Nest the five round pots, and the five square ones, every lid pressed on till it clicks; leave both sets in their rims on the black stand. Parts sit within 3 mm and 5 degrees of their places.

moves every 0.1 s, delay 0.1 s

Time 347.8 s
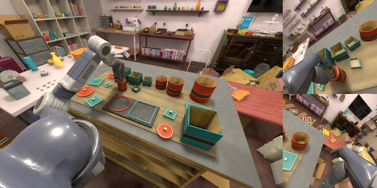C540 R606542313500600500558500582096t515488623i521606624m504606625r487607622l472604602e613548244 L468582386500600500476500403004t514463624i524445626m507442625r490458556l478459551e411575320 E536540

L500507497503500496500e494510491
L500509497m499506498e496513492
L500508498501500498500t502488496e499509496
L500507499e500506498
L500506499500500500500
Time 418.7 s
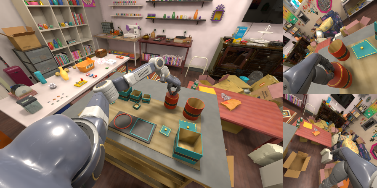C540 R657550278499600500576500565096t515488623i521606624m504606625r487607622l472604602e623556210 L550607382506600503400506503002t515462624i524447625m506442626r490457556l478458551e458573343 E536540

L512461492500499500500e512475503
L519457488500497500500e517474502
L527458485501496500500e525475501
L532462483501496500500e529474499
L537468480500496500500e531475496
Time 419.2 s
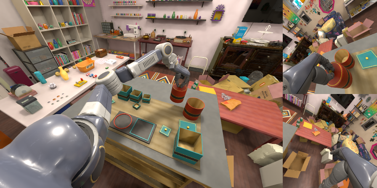C540 R657550278500600500576500565096t515488623i521606624m504606625r487607622l472604602e623557210 L562584376506600504400506498002t515462624i524447625m506442626r490457556l478458551e468559343 E536540

L539474478500496499500
L538483479500496499500
L533492482500496500500
L523502487501497500500
L514510492501498499500
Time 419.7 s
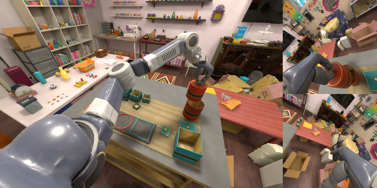C540 R657550278499600500576501565096t515488623i521606624m504606625r487607622l472604602e623556210 L580577366505600504401506492002t515462624i524447625m506442626r490457556l478458551e483553340 E536540

L505514496
L499513498
L497509500
L498505500e499501500
L499503499
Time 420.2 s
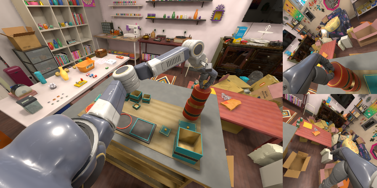C540 R657550278499600500576501565096t515488623i521606624m504606625r487607622l472604602e623556210 L583583365506600505401507490002t515462624i524447625m506443626r490457556l478458551e482556341 E536540

hold
hold
L498499499
hold
hold
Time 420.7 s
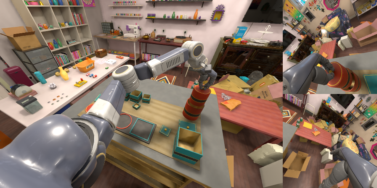C540 R657550278499600500576501565096t515488623i521606624m504606625r487607622l472604602e623556210 L583584365506600505401506490002t515462624i524447625m506443626r490457556l478458551e482556341 E536540

L498500500
L498502500
L498502499
L498502499
L498506499
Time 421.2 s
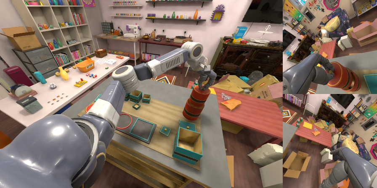C540 R657550278499600500576501565096t515488623i521606624m504606625r487607622l472604602e623556210 L583585365506600505401507490002t515462624i524447625m506443626r490457556l478458551e482557341 E536540

L498512499
L498523500
L498532500
L498536500e498517501
L498537499
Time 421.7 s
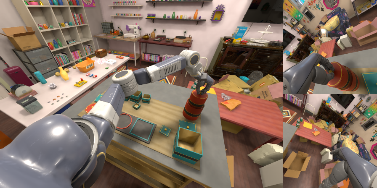C540 R657550278499600500576501565096t515488623i521606624m504606625r487607622l472604602e623556210 L583597365506600505401506490002t515462624i524447625m506442626r490457556l478458551e480564341 E536540

L498536499
L499534499
L499524499
L499513499
L498505499
